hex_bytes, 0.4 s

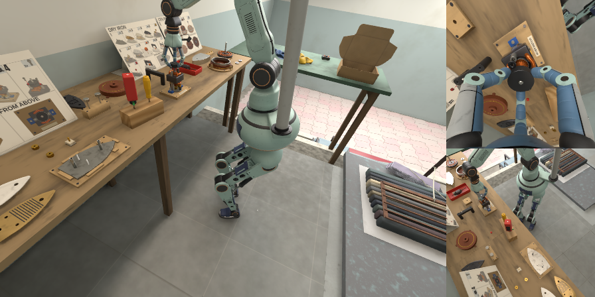R -219 424 1141, 0 100 0, 9 0 -100, 40, tips 0 -27 146, 24 14 146, -24 14 146. Base. Camera 1412, 7 66 75, 99 -10 0

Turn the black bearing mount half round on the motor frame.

80C7F887C800800800D29800800800800800800800800800800800800
